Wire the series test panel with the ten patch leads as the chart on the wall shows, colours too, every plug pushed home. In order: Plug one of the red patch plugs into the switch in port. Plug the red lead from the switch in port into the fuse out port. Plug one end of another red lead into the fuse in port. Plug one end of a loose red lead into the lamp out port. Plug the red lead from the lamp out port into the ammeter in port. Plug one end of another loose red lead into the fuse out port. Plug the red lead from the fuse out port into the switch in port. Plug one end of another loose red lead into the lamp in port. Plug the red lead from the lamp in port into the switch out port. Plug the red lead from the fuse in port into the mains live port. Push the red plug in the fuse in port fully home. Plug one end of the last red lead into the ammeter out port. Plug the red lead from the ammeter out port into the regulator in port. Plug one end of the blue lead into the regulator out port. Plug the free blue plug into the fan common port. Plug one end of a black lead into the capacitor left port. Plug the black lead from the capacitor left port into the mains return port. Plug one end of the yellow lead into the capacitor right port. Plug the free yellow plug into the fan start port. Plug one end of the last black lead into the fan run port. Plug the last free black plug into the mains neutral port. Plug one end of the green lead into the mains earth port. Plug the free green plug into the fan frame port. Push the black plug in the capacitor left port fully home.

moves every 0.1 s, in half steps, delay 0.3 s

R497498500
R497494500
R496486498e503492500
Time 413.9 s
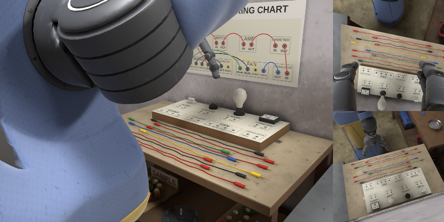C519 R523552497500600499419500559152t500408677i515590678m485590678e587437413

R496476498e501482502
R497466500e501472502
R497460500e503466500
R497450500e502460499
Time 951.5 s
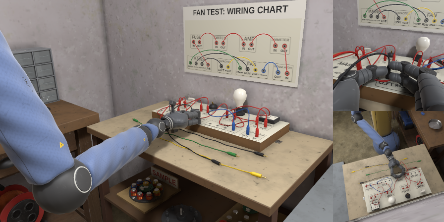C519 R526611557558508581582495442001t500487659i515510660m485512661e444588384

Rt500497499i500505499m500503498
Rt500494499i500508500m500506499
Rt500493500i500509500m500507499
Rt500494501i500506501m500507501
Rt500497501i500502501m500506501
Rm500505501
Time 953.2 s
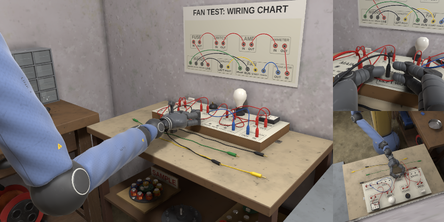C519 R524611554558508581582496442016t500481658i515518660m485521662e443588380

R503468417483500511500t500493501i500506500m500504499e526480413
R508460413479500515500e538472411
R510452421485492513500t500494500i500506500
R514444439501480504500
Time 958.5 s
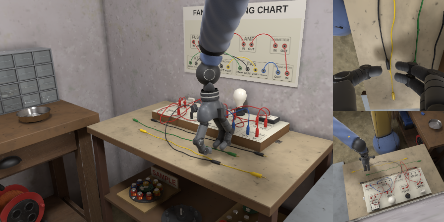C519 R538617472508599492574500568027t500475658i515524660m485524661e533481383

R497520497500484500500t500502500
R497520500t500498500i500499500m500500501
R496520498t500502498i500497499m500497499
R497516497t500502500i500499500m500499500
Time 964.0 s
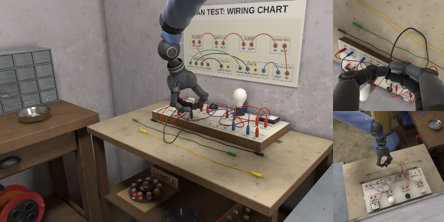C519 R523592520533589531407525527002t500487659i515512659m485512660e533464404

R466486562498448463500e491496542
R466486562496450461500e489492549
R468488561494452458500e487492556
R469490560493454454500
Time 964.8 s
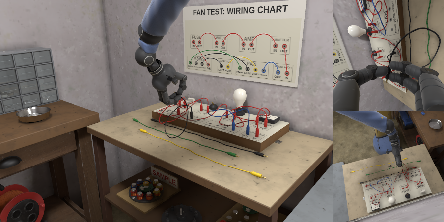C519 R510587549547569555445571457002t500487659i515512659m485512660e528461427

R474500550484470443500e465516576
R476500549480474441500e454496601
R476504543478476440500e440486615
R479504541477480438500
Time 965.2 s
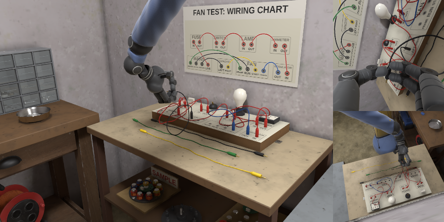C519 R505586561557554562491579439002t500487659i515512659m485512660e522464442

R484508537474486438500
R489514533473492439500
R492520528473494439500
R495530522470498439500
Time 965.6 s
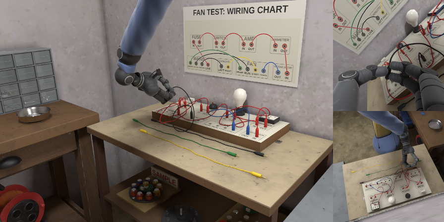C519 R502588571568537564535560428002t500487659i515512659m485512660e509465465

R500536518470502442500
R503544510474504451500
R505544503480506464500
R506540498486504478500
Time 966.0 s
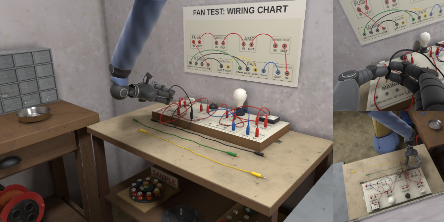C519 R502592576577520561556526421002t500487659i515512659m485512660e499477474

R506530495494502487500
R502518496498502494500
R500510497
R499504498499500498500
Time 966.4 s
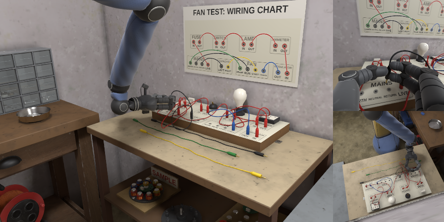C519 R504602577582508557557501418002t500487659i515512659m485512660e489495480

hold
hold
hold
hold
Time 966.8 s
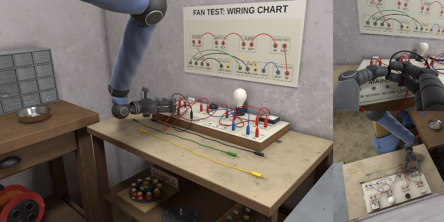C519 R504604577582507557557499418002t500487659i515512659m485512660e488496480

R499500498496500498500
R499502498491500495500
R499502498488500492500
R497502500491500492500
R497500500493500495500
hold
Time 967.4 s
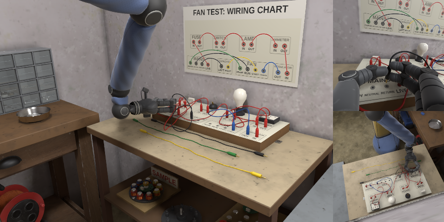C519 R504604577582508556557494418002t500487659i515512659m485512660e487497481

hold
hold
hold
R494500500
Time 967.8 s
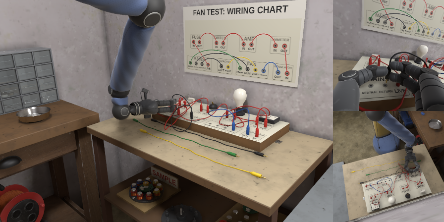C519 R504605577582508556557489418002t500487659i515512659m485512660e487498481

R493502498
R494504500
R498506501
R501504502
R503502500
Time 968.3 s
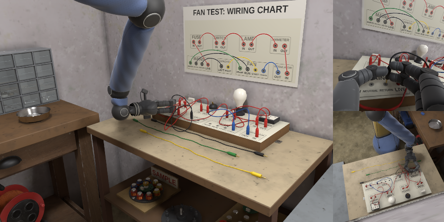C519 R504606577582508556557489418002t500487659i515512659m485512660e486498481

R503502500
R501502502
R498500501
R496500498
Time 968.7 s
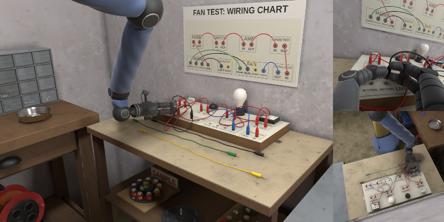C519 R505608577582508556557489418002t500487659i515512659m485512660e485499482

R496502498
R497502500
hold
R496500498
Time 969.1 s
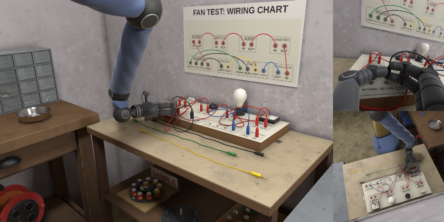C519 R505609577582508556557489418002t500487659i515512659m485512660e484499483

hold
hold
hold
R496502498503500503500
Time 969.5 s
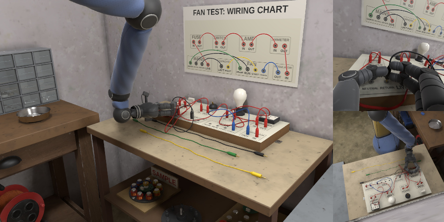C519 R505609577582508556557489418002t500487659i515512659m485512660e484499483

R496506498505500503500
R496512498
R496514498501500502500
R496514498
R496516498
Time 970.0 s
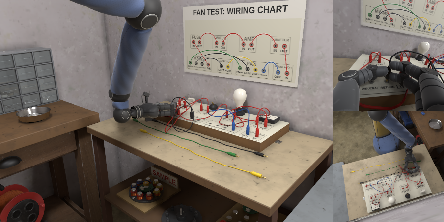C519 R505610577582508556557492418002t500487659i515512659m485512660e483500483

R496518498
R496514498
R496512498
hold
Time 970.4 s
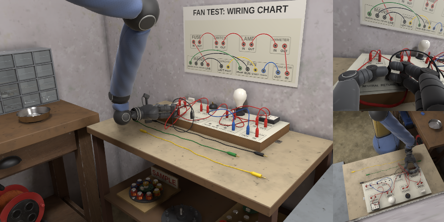C519 R505612577582508556557492418002t500488659i515512659m485512660e482501484

R496506498
R496500498
R496498498
hold
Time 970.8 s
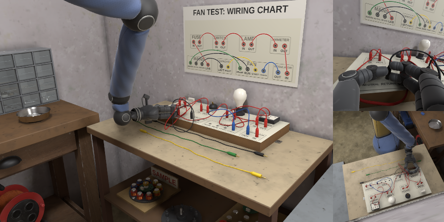C519 R505612577582508556557492418002t500488659i515512659m485512660e481501484

hold
Rt500515490i500489494m500486492
R496498498t500506495i500496497m500494496
Rt500497499i500504500m500503499
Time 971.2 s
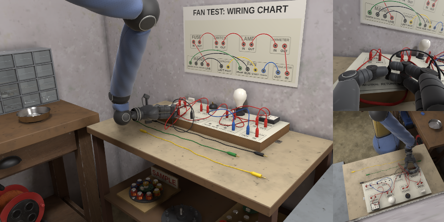C519 R505612577582508556557492418002t500488659i515511659m485512660e482500484

Rt500493501i500507501m500506500
Rt500492501i500507501m500507500
hold
Rt500498499m500504500
Rt500500499i500500501m500503500
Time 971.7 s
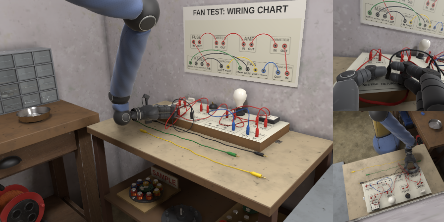C519 R505612577582508556557492418012t500482659i515517660m485516660e482501484

Rt500501500i500499500
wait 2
R489496493m500500501
R478494487m500499501
R466488479m500498500
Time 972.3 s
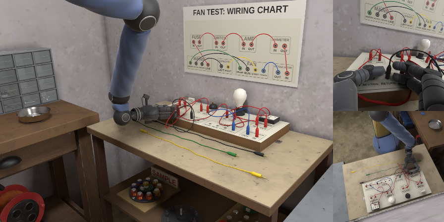C519 R505612577582508556557492418016t500480659i515518660m485520660e482501484

R456480472500500500500
R444476471495500507500
R435474476490500513500t500496500i500505500m500503500
R431466480487500519500t500494500i500507500m500506500
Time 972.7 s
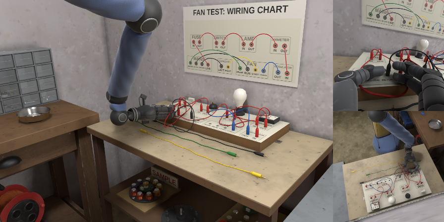C519 R499611574582509556557492418016t500480659i515518660m485519660e486503479

R432458481488500523500
R445450481498498528500
R459450477508496535500
R468462475516496547500e562404477
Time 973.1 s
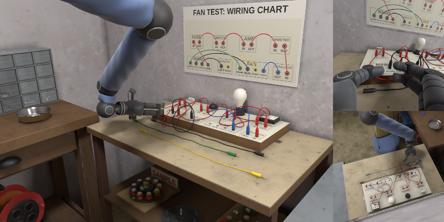C519 R486604569580524555558493419023t500476659i515522660m485522660e496509465

R473478471520496559500e566362479
R477488470520500564500e565362474
R477496467517502567500e556388455
R479498466513508568500e557432428
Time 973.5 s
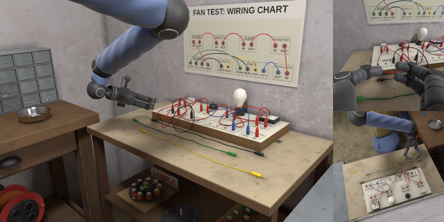C519 R477596563569543559558517420028t500474659i515525660m485525660e509494456

R481500461507512570500e554472405
R482504460501518570500e544502403
R482504463496524566500e533512418
R485508466489530561500e519512445
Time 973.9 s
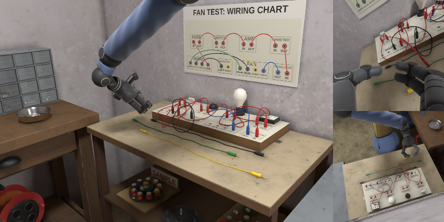C519 R472597556545564562536551421028t500474659i515525660m485525660e520482441

R490510472482536557500
R494514477473540552500
R500516482467542548500
R505522491464546541500
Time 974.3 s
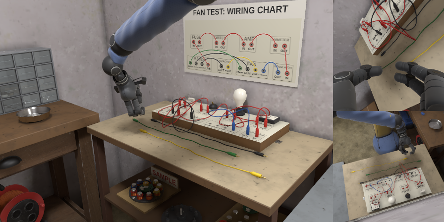C519 R469599548524581554498556417028t500474659i515525660m485525660e524484431

R510530497463544536500
R511536504465538530500e474514553
R511540507471530522500
R507534505482518513500
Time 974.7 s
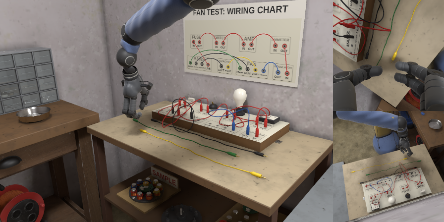C519 R469605543504596526450525417028t500474659i515525660m485525660e521487435

R503526500491510508500
R500516500
R500510500
R497504500499500498500
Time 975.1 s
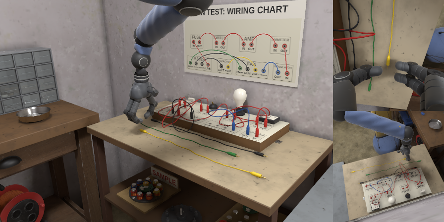C519 R471614544492599509433501426028t500474659i515525660m485525660e517491442

R497500500
hold
hold
hold
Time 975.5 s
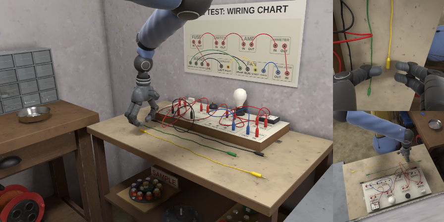C519 R471616544492599508432500427028t500474659i515525660m485525660e516492444

R499516498500502500500t500507500i500495500m500495500
R500536497
R500536497i500495500m500495500
R498526501t500503500i500495500m500495500
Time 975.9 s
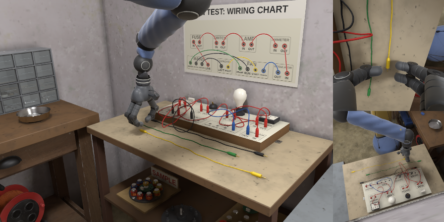C519 R472618544492599507432500427026t500475659i515524660m485524660e516493444

R496520501t500501498i500497499m500497499
R497516500t500500499i500497500m500497500
R497510500t500503498i500496498m500496498
R497508500t500508496i500492497m500492497
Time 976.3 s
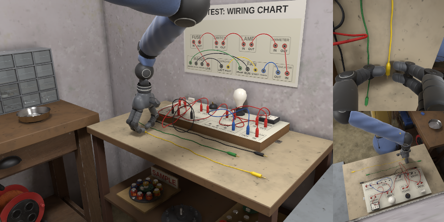C519 R472625544492599507431500427014t500482659i515518660m485518660e514497444

R497504500t500501500i500499500m500499500
Rt500498502i500502502m500502501
Rt500499502i500501502m500500501
Rt500501500i500500501
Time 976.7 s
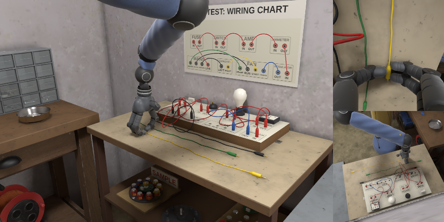C519 R472627544492599507431500427005t500486656i515513658m485513658e514498444

R497500500t500503499i500499501m500497500
Rt500503498i500498500m500497499
Rt500503499m500497499
Rt500503499i500498500m500497499
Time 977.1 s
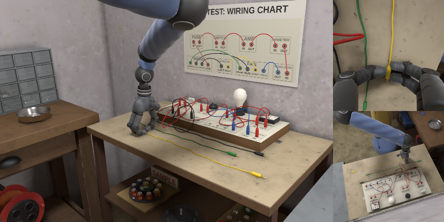C519 R472627544492599507431500427006t500485658i515513658m485514659e514498444

hold
Rt500501500i500499501m500498500
R497494500
R497486500
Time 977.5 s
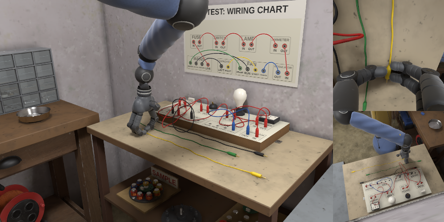C519 R472627544492599507431500427004t500486657i515513658m485513659e514498444

R497474500t500502499i500498500
R497460500t500503499m500498499
R496436501501496504500i500497500m500497499e513466497
R495414504502492509500t500504498i500497499
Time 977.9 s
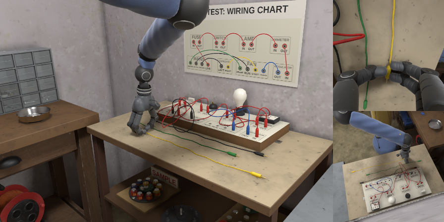C519 R472625544492599508431500427004t500485658i515512659m485512660e515497444

R508400504513494518500m500496498
R519400497522500529500t500505498i500496498m500495498
R536416490528516534500t500506497
R544440484530532535500
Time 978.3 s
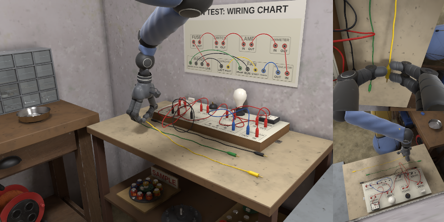C519 R472608545485598512434499425004t500486658i515512660m485513660e520489437

R550458482528544539500t500507497i500495498m500494497
R553468482526550541500t500507496
R551478480523550543500e505538363
R551482480520550546500t500508495i500494496m500492496
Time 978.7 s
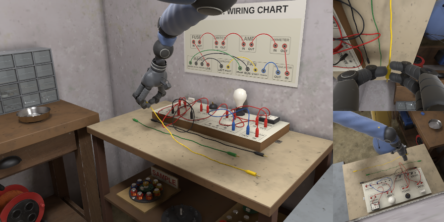C519 R481593543466587536420494440003t500486658i515511660m485513660e529491407

R549486480517550546500
R547490481514550548500
R546492483511548551500t500510494i500493496m500491495
R547496484510546552500
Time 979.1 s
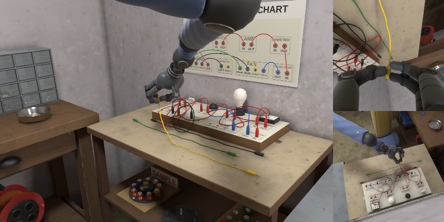C519 R492588540460568561408471472003t500486659i515511660m485512660e529499381

R545498485509544555500
R542498488508542556500t500511493i500491495m500490495
R542498488506540557500
R539500488506536557500
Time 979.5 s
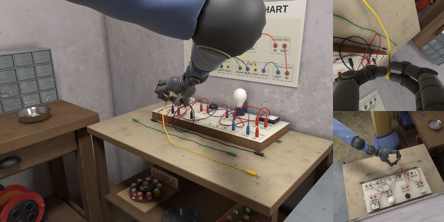C519 R503587537461548579422438500003t500486659i515511660m485512660e524508365

R539502488506536560500t500512492i500490495m500489494e473546468
R538502492505534561500
R536502493503532563500t500513492m500488494
R535502494503530563500t500514492i500489494
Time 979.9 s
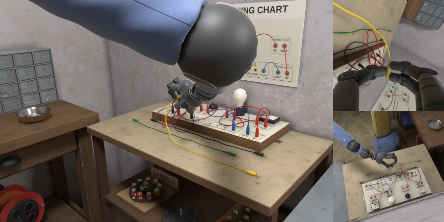C519 R512586535468530590459410516003t500486659i515511660m485512660e519517356

R531502497503528563500
R530504498503526563500t500515490i500488493m500486493
R530504501503526563500
R527504504503526563500
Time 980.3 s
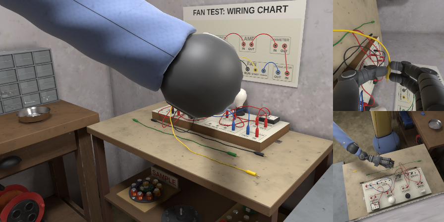C519 R521587534477516596509402519002t500487659i515511660m485512661e512527352

R525504505503526563500t500517489i500487492m500485491
R522504508503526563500e459554503
R519506513503528563500e455554506
R516508516505530561500e451560510
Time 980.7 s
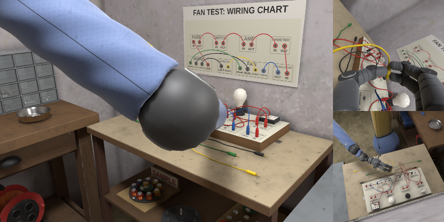C519 R528588535488508599552416513002t500487659i515511660m485512661e506536351

R511510519506532560500
R508512525506534560500
R499520533508540556500
R492526538508544550500
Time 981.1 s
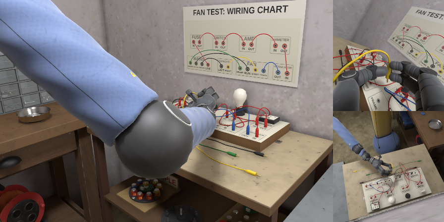C519 R533590539509504599589455494002t500487659i515511660m485512661e493551352

R487534537508540538500
R484538534506532523500e424564559
R487536524506522513500e448542547
R490530513502512506500e466526531
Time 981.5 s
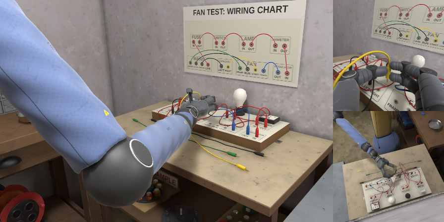C519 R534596546535507593593492465002t500487659i515511660m485512661e475569361

R491520508500506503500e480516520
R495510504
hold
R496498501
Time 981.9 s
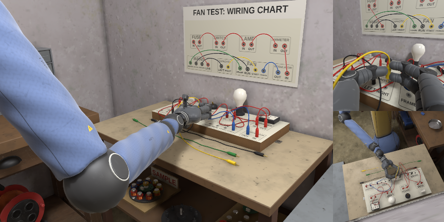C519 R533603549544508589590500456002t500487659i515511660m485512661e467576368

hold
hold
hold
R485506513499500496500
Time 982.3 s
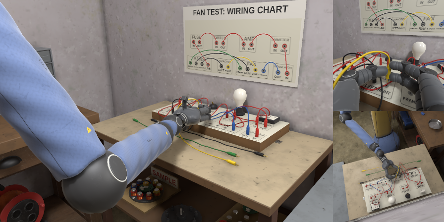C519 R532604550545508589589500455002t500487659i515511660m485512661e467576369

R474514522498500494500
R479512515499502496500
R493506504
R499504493
R504500486
